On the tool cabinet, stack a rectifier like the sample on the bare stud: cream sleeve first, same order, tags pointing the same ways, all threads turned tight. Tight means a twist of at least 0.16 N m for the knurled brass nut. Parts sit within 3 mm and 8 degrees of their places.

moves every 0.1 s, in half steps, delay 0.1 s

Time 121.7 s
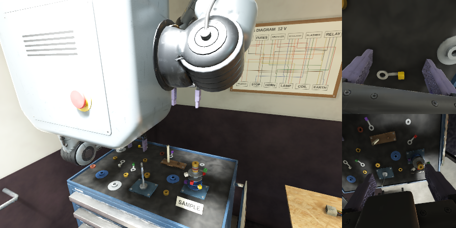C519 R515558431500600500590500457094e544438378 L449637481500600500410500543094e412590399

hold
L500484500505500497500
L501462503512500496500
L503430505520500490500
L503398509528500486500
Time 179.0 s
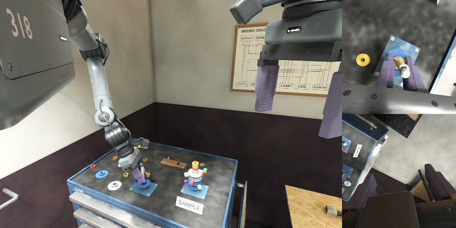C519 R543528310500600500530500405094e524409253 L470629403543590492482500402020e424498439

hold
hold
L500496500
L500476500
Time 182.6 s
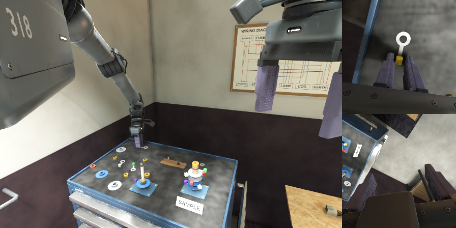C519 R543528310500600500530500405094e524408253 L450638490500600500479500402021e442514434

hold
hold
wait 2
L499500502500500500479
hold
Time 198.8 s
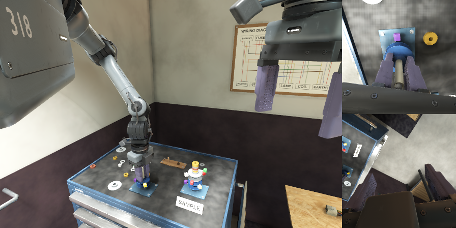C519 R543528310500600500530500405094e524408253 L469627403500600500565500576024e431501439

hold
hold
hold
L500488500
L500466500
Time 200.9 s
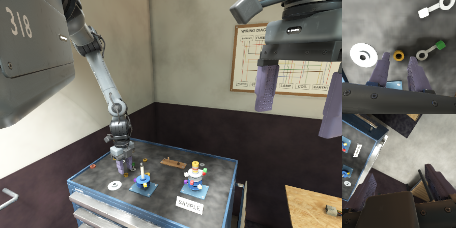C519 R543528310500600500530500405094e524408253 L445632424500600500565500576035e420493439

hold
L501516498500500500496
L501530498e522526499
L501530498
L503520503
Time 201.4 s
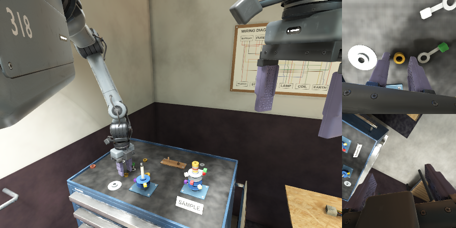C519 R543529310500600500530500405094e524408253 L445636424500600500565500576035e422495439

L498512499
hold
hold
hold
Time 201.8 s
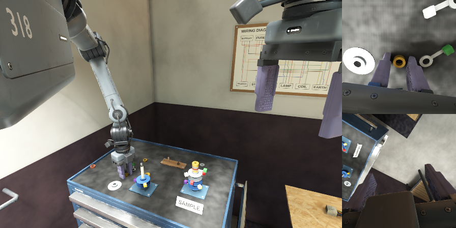C519 R543528310500600500530500405094e524408253 L445639424500600500565500576031e423498439

hold
hold
L500500500500500500469
hold
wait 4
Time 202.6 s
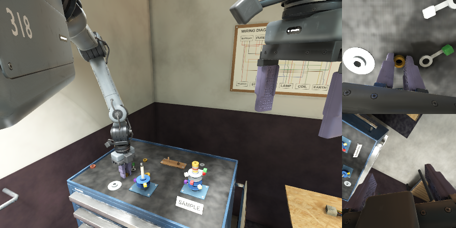C519 R543528310500600500530500405094e524408253 L445639424500600500565500576021e423498439

L503488499
L506470496500498500500
L516450489500496500500
L532430473500492500500
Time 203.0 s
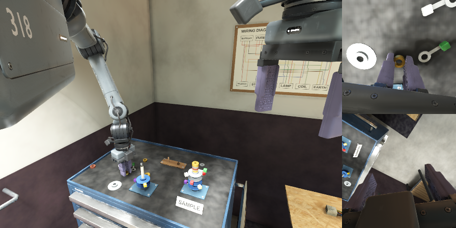C519 R543528310500600500530500405094e524408253 L446634423500600500564500577021e422495439

L545418460500488500500
L552412452500484500500
L554416451499484502500
L554424453499486502500
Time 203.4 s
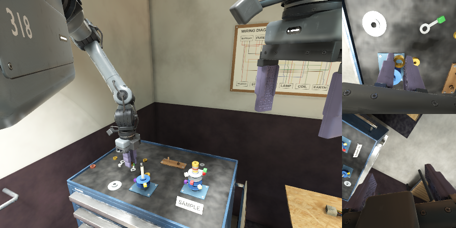C519 R543529310500600500530500405094e524408253 L456616414500600500556500583021e418487440

L551440456500486500500
L545464460500488500500
L536490468500490500500
L521506480
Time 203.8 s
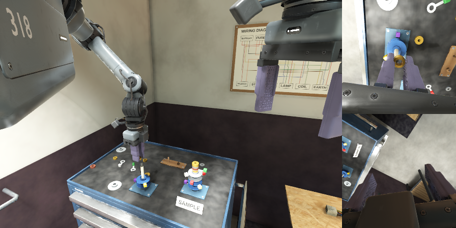C519 R543528310500600500530500405094e524408253 L467605405500600500548500588021e420486440

L511510491500498500500
hold
hold
hold
L498510499493500489500
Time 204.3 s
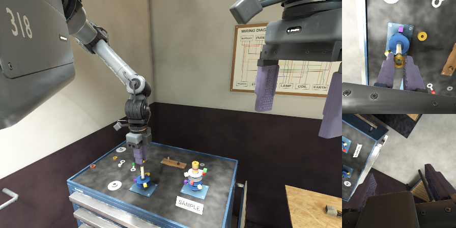C519 R543528310500600500530500405094e524408253 L469606403500600500546500589021e424489441

L498518499488498479500
L495518503489498477500
L497516501490496480500
L497514501494488487500
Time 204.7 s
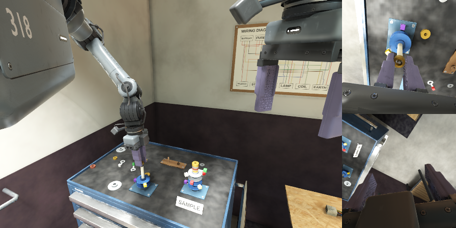C519 R543529310500600500530500405094e524408253 L469609403511599494545500589021e418486440

L499510502497478495500
L503506499500470500500
L507504498502466501500
L509500499500466500500
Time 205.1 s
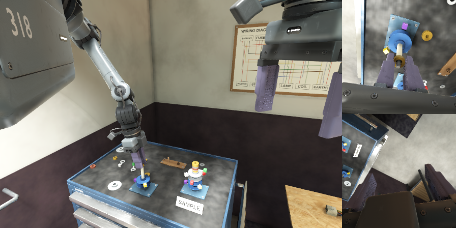C519 R543528310500600500530500405094e524408253 L469612403518598494531500595021e417486440

L509500499500464500500
L509502499500466506500
L507502498499468515500
L504504499499476521500
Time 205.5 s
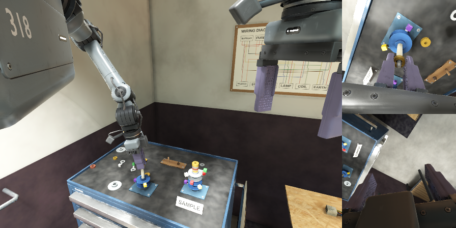C519 R543529310500600500530500405094e524408253 L469612403516599499505500600021e419488440

L502506501500484525500
L501504503499492516500
L502500501
hold
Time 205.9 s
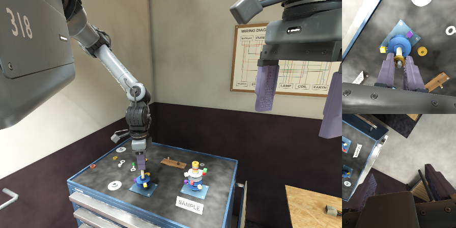C519 R543528310500600500530500405094e524408253 L469613403500600500492500600021e426493440

hold
L500520500e513508500
L497540501
L500548500
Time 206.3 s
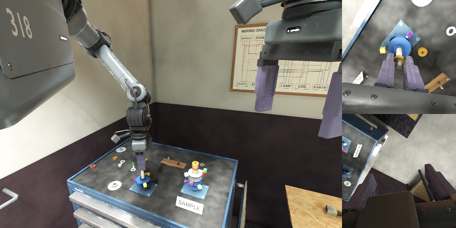C519 R543529310500600500530500405094e524409253 L469615403500600500492500600021e427494440

L498546499
L500534500
L499520502
L500508500
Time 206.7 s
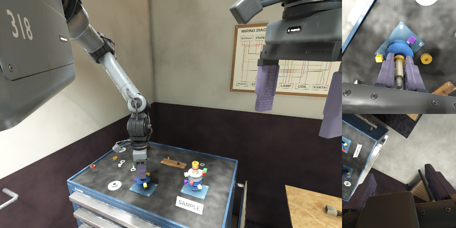C519 R543528310500600500530500405094e524409253 L469624403500600500492500600020e430499439

L500502500
hold
hold
L500500500500500500510
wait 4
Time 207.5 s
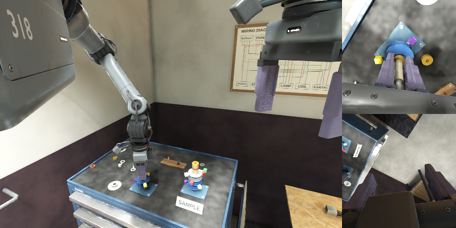C519 R543529310500600500530500405094e524409253 L469625403500600500492500600020e431500439

hold
L500488500
L500468500
L501444503
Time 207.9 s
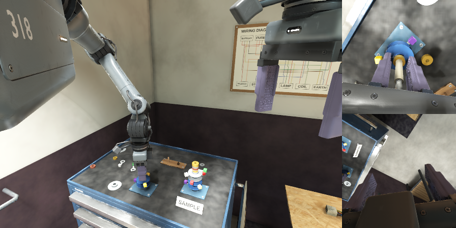C519 R543528310500600500530500405094e524409253 L469624403500600500492500600030e430499439

L502422501
L506422502
L513440504
L533470509500498500500
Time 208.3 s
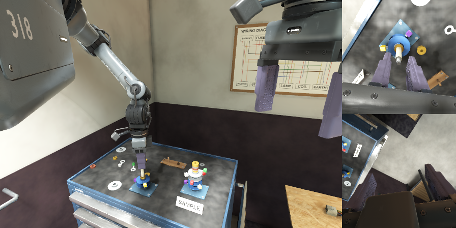C519 R543529310500600500530500405094e524409253 L470609404500600500492500600030e425491441

L554502514499496502500
L577526521499494502500
L594538527500494500500e576544494
L604544530502492501500e583544490
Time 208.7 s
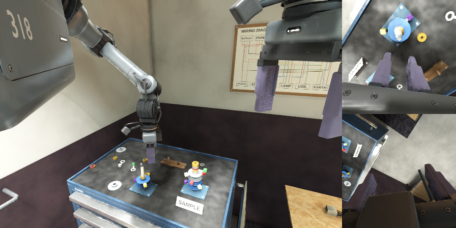C519 R543529310500600500530500405094e524409253 L481608407500600499489501599030e431494441

L608546532502492501500e585544484
L606548531500492500500
L606546531501494498500
L606546531501494498500
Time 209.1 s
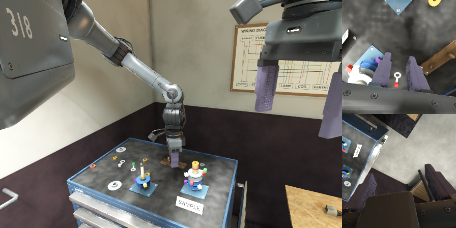C519 R543529310500600500530500405094e524408253 L504618414499600500483500599030e450504437

L604546530500492500500
L594540529500492500500
L578534526503494499500
L554526520503496499500
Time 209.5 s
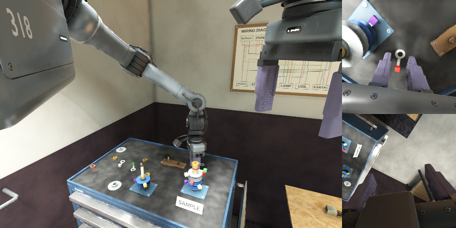C519 R543528310500600500530500405094e524408253 L527628420499600499478501598030e469514427

L534516511e538506475
L518508508
hold
hold
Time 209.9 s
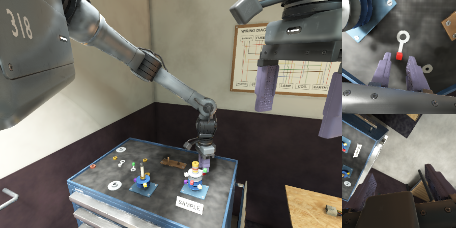C519 R543529310500600500530500405094e524409253 L536632423500600500476500597030e478516421

hold
L500500500
L500508500500500500491
L500524500
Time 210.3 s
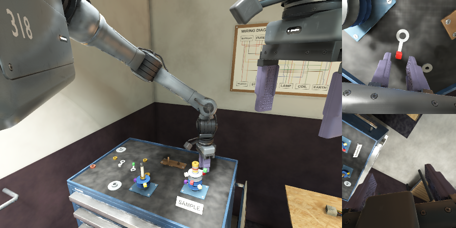C519 R543528310500600500530500405094e524409253 L536632423500600500476500597030e478516421

L499530497
L501526498
L499516502
hold
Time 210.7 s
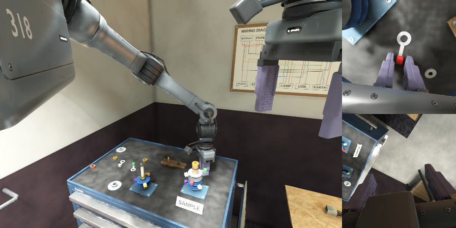C519 R543528310500600500530500405094e524409253 L536638423500600500476500597021e480519417

L500502500
hold
hold
L500498500500500500479
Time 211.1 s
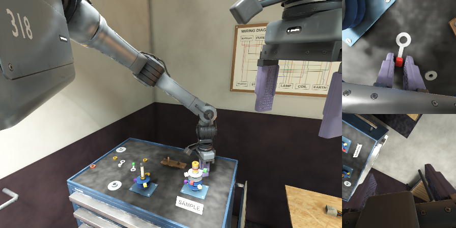C519 R543528310500600500530500405094e524409253 L536639423500600500476500597021e480520417

hold
hold
hold
hold
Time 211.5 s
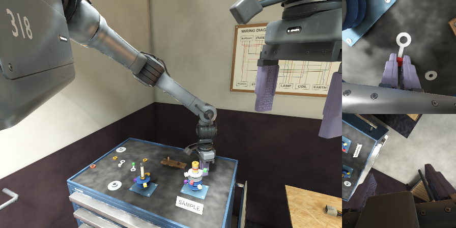C519 R543528310500600500530500405094e524409253 L536638423500600500476500597011e480520417

hold
L496490499500504500500
L489472494500510500500
L468452487500524500500
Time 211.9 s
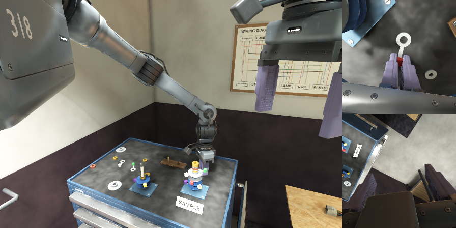C519 R543528310500600500530500405094e524409253 L535637422500600500479500598011e479519418

L439440473500544500500
L417436464500560500500
L404438458499568502500
L399446454499574502500e430446544
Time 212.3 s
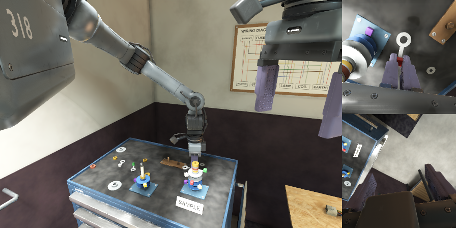C519 R543528310500600500530500405094e524409253 L521623417501600501515499599011e466510430

L398452451497576501500
L396456451497576501500
L396458453499578502500
L396458453499578502500
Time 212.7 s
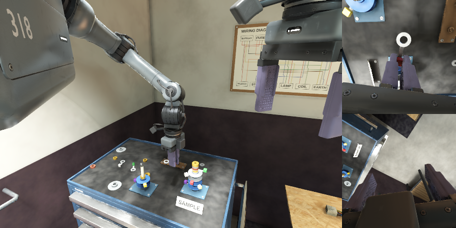C519 R543528310500600500530500405094e524409253 L498613406500600500567500575011e450500439

L397460453499576502500
L405470456500568500500
L422482463500558500500
L444496473499544502500
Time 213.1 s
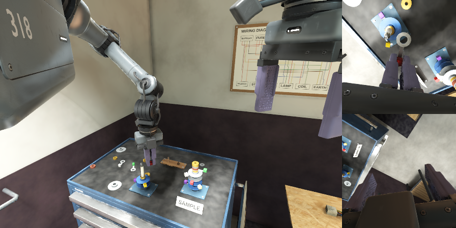C519 R543529310500600500530500405094e524409253 L477605396500600500596500529011e435493441

L465510484499526502500
L484512492498512499500
L494506498
hold
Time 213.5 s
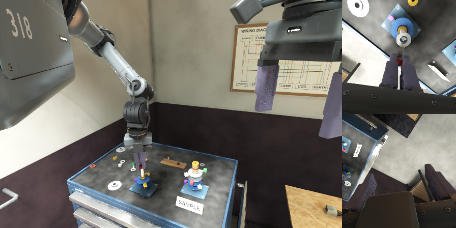C519 R543528310500600500530500405094e524409253 L470606393500600500599500511011e431492441

hold
hold
L502504501490500499500
L501508503478500497500
L498510506475502498500
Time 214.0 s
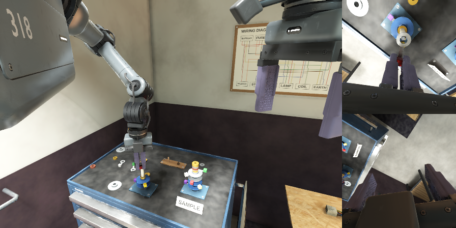C519 R543528310500600500530500405094e524409253 L470607393500600497599500512011e430492441

L499510504478506497500
L497510501486512497500
L492510499496520501500
L489506494500528500500
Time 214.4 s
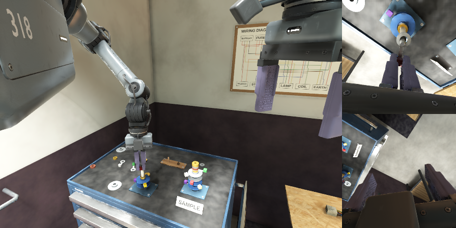C519 R543529310500600500530500405094e524409253 L470609394501598481600500507011e425489441

L488502492500534500500
L485502493500536500500
L487502494500536500500
L487504494507534498500
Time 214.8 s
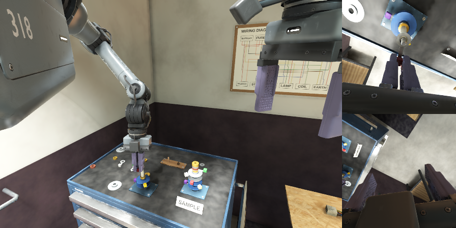C519 R543528310500600500530500405094e524409253 L467610393497598482598500483011e427490441

L489508494512532496500e516504501
L492514497519526494500e518508502
L496516501522518490500
L497510501515508492500
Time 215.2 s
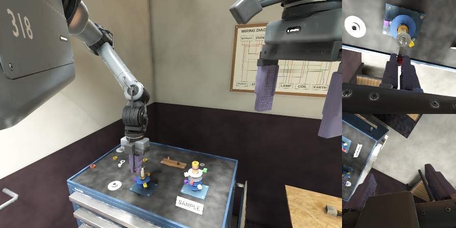C519 R543528310500600500530500405094e524408253 L465611394497600493592500460011e430492441

hold
hold
L500516500
L499534502
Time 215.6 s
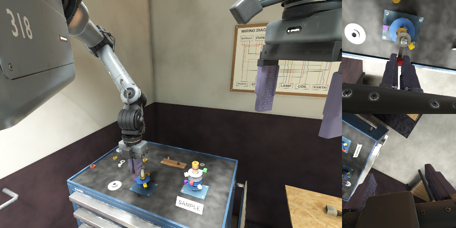C519 R543528310500600500530500405094e524409253 L465613394500600500590500457011e430493441

L500540500
L502538501
L500530500
L499518502
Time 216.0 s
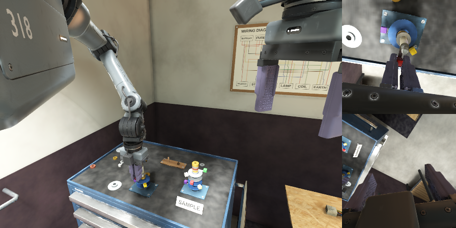C519 R543528310500600500530500405094e524409253 L465621394500600500590500457011e434498440

hold
hold
L500500500
hold
L500500500500500500528
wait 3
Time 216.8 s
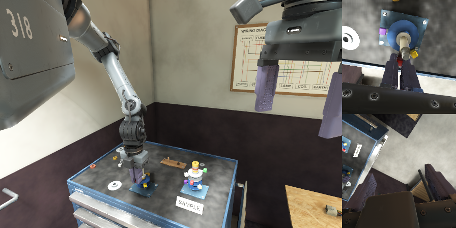C519 R543528310500600500530500405094e524409253 L465623394500600500590500457011e434499440

hold
hold
hold
hold
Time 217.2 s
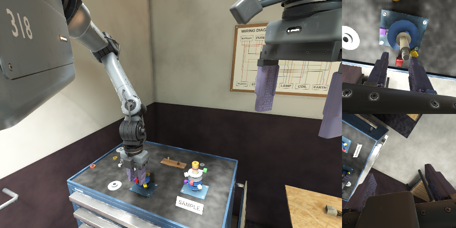C519 R543528310500600500530500405094e524409253 L465623394500600500590500457039e434499440

L498498499
L495486503
L489474507
L475474513
L460484518
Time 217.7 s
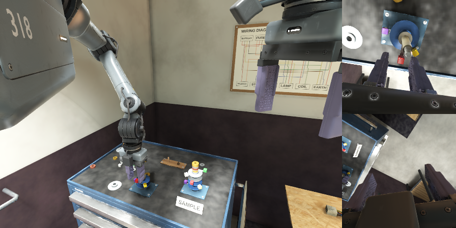C519 R543528310500600500530500405094e524409253 L464620395500600500590500457039e432496440

L448502523
L442518527
L435534531
L432544532
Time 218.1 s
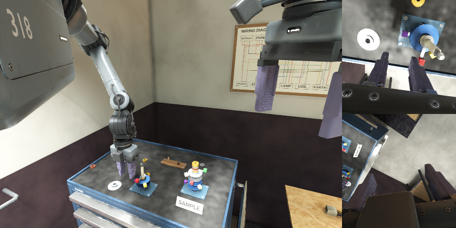C519 R543528310500600500530500405094e524409253 L453620400500600500590500457039e423491440

L440546529
L452540524
L467528516
L478516510
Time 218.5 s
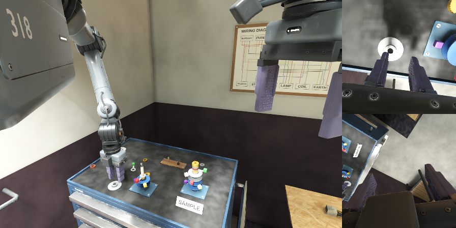C519 R543528310500600500530500405094e524409253 L440630406500600500590500457039e421493440

L492508506
L497502501
hold
hold
L499516502500500500496
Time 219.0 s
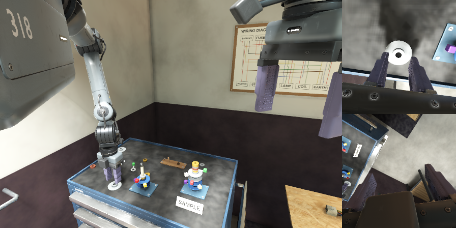C519 R543528310500600500530500405094e524409253 L437632408500600500590500457039e421494439

L499530502
L500530500
L499522502
hold
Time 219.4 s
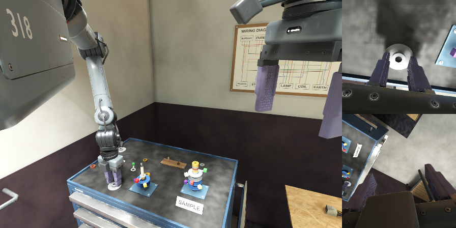C519 R543528310500600500530500405094e524409253 L437637408500600500590500457035e423498439

L501502498
hold
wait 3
L502500501500500500465
hold
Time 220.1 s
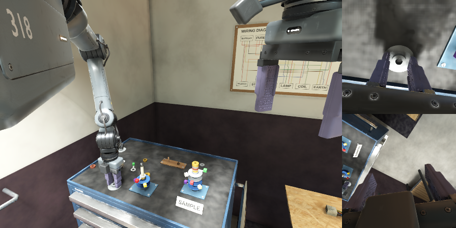C519 R543528310500600500530500405094e524409253 L437638408500600500590500457035e424499439

hold
hold
hold
hold
L502490501
